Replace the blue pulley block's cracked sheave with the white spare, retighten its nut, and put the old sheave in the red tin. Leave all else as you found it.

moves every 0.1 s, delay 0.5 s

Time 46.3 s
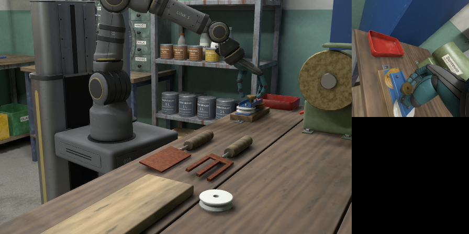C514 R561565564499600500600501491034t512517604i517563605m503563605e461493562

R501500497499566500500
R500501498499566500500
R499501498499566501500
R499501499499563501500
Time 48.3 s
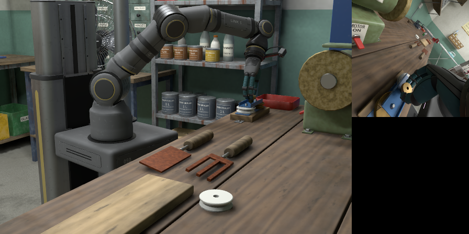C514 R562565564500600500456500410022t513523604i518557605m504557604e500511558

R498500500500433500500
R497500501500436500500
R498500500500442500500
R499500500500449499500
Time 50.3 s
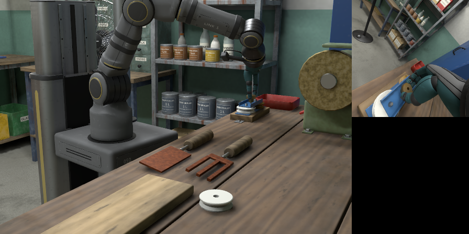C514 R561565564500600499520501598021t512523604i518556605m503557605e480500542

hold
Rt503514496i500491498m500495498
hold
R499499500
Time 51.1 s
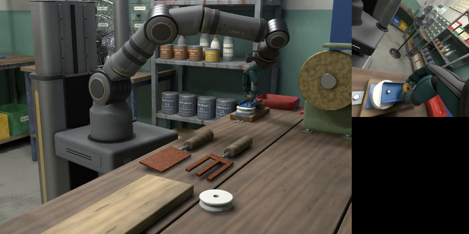C514 R562565563500600500469500595021t513523604i518556605m503557605e495512537

R500490500
R501482499500503500500
R505481498500508500500t501512497i499493498m501497499
R508487497501514500500t500510498i499494499
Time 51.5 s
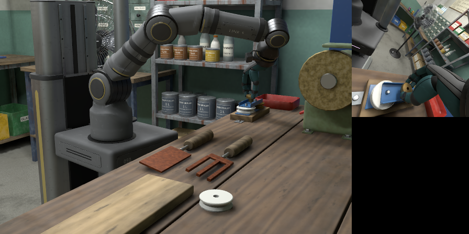C514 R561565563500600500469500595021t513523604i518556605m503556604e495512538

R512495497501519500500
R513501496501522500500t501512497i499492498
R513505496500523500500t501514496i499491497m500496499
R513507496500524500500t501515496m500495499
R514508496500524500500
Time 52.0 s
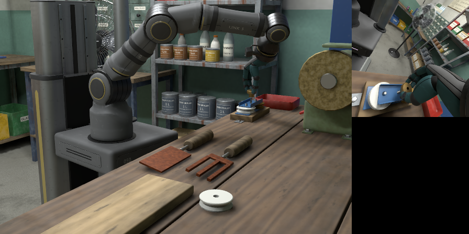C514 R562560563500600500472500596021t514523604i518556605m503556604e494511538

R514507496501523500500
R514507496501523500500
R514508496500523500500
R513508496500523500500
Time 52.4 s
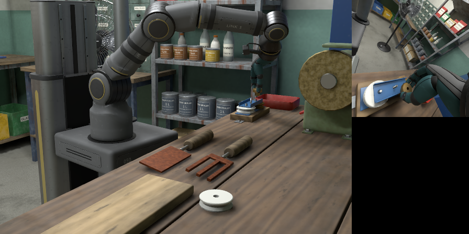C514 R567560562499600500496500600022t513523604i517556605m504557605e493510538

R514507496500523500500
R514507496500523500500
R514507496500523500500
R514508496500523500500
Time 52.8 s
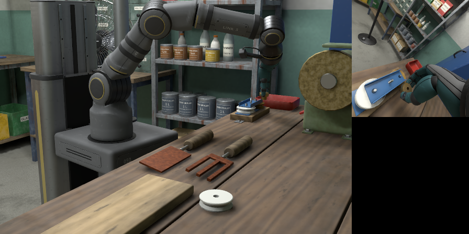C514 R572563561499600501525499597021t513523604i517557605m504557605e491508538

R513509496501523500500
R513511496500523500500
R512514497500521499500
R509518497500516499500
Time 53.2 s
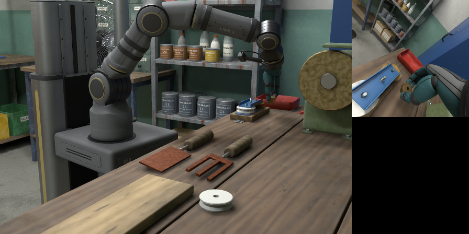C514 R577566560498600501551500586021t513523604i517557605m504557605e490507539

R506520498500510500500
R503515498500505500500
hold
hold
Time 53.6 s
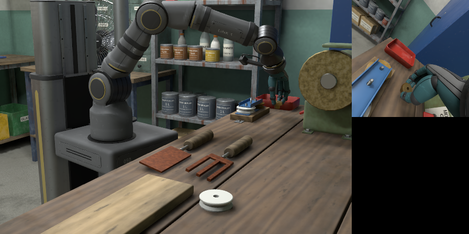C514 R582569559498600502573500569021t513523604i517557605m504557605e489506542

hold
Rt501511497i500493498m500496498
Rt500504499i500498499m500499499
Rt500499500i500501500m500501500
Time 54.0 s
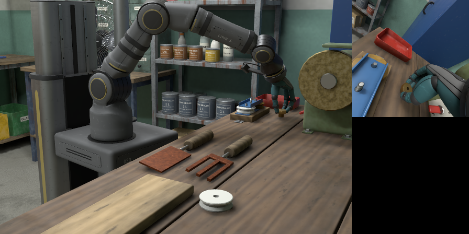C514 R584576559499600502582500557021t513523604i517557605m504557605e490506543

R499498500t500499500i500501500m500501500
R498490500501502500500t500498500i500502500m500502500
R497481500503504500500t500498500i500502500m500503500
R494477500506508500500t500494500i500505500m500505500
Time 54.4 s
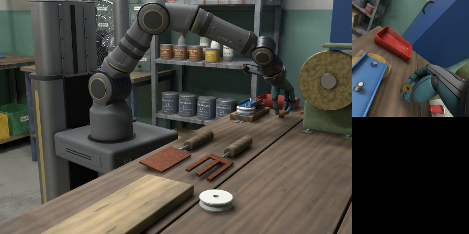C514 R584576559499600502582500557021t513523604i517557605m504557605e490506543

R490479501510511499500t500489500i500511500m500510500
R487483501513515499500t500490500i500509500m500509500
R486487502514516499500
R486490502514517499500
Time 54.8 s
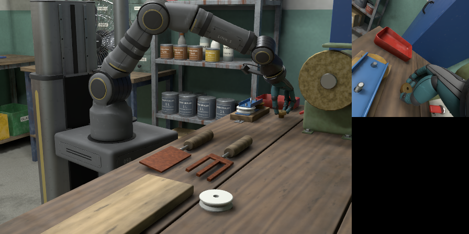C514 R584575559499600502583499556026t513521604i517559605m503559605e490506543

R486491502514517499500
R485491502514516499500
R485492502514516499500
R486492502514516500500
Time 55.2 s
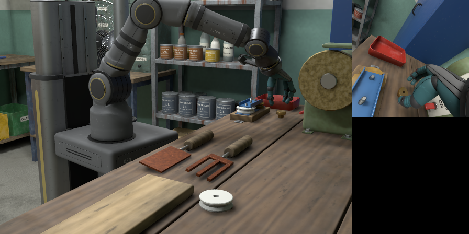C514 R582568560501599512589494545044t513512604i517568605m503568605e484502544

R486492502514517500500
R485492503514517500500
R485493502514517499500
R485493502514517499500
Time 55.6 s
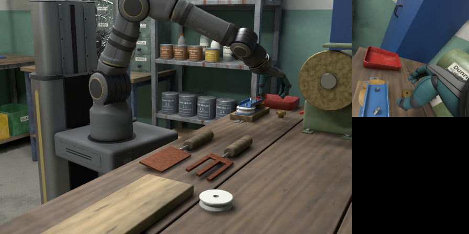C514 R577565561506596528596487525048t513509604i517570605m503570605e476498546

R486494503514516499500
R485495503514516499500
R485498503514516499500
R486502502513516499500
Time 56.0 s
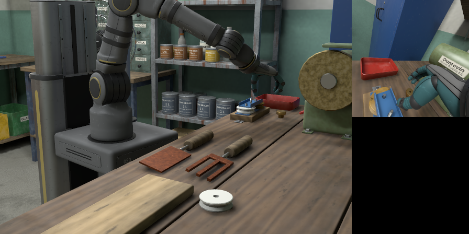C514 R572562562513590542599484502048t513509604i517570605m503570605e469495551

R487507502513515499500
R490515501510512500500
R493521501507508500500
R496523500
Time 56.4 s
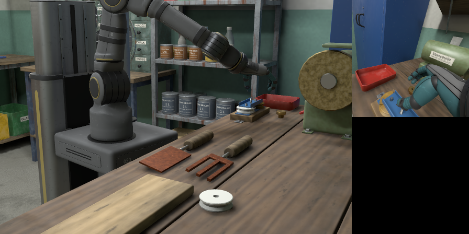C514 R567559564524581553597485480048t513509604i517570605m503570605e462493559

R498522500501502500500
R499515499
R500508499
hold
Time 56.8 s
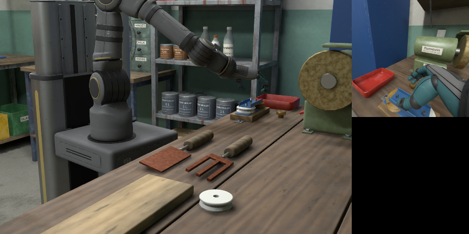C514 R563561565535572559591488460048t513509604i517570605m503570605e457493565

hold
hold
Rt500504500i500497500m500497500
R501499499500499500500t500509500i500492500m500492500
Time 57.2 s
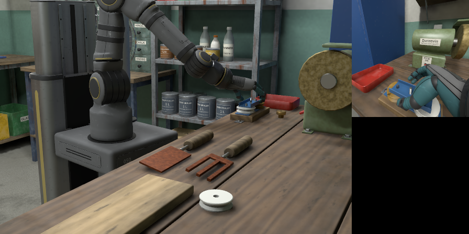C514 R562569565537571560589490456048t513509604i517570605m503570605e460493562

Rt500513500i500488500m500488500
R500499499501500500500t500511500i500488500m500488500
Rt500502500i500499500m500500499
Rt501511497i500497499m500497498
Rt502521494i500491497m501493497
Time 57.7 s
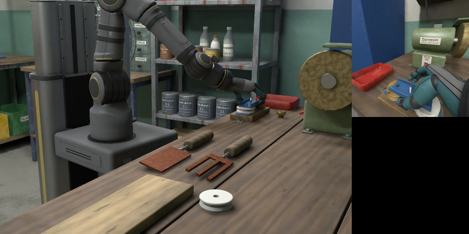C514 R562569565537571560589490457045t513511604i517568605m503568605e461493561

Rt502522493i499488497m501491497
Rt502523493i499485496m501488497
R500499499i499484496
R500492499
